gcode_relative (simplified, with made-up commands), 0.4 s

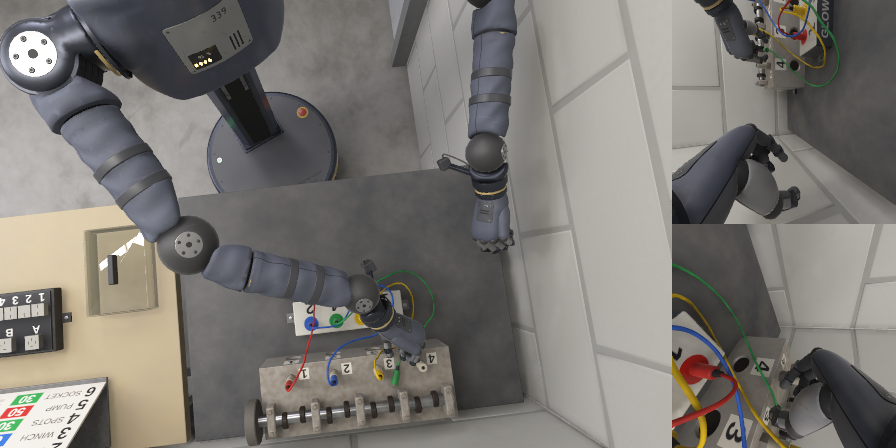R 769 8 132, 58 -40 -71, 58 82 0, 15, tips 15 26 124, 15 68 125, 6 43 74, -10 40 66, -21 39 60. L 668 321 151, 58 41 -70, -59 81 -1, 22, tips 15 -21 124, 16 -73 126, 6 -44 74, -10 -41 66, -21 -39 60. Base. Camera 551 -22 1056, -10 6 -99, 51 86 0

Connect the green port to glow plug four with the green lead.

T1 G91 G1 X6.8 Y-3.9 Z-8.5 A-0.3 B-0.4 C0.5 S7.2
T1 M100 (thumb) -0.3 4.1 0.6
T1 M100 (index) 0.5 -5.1 0.1
T2 G91 G1 X0.0 Y0.0 Z0.0 A0.0 B0.0 C0.0 S22.7
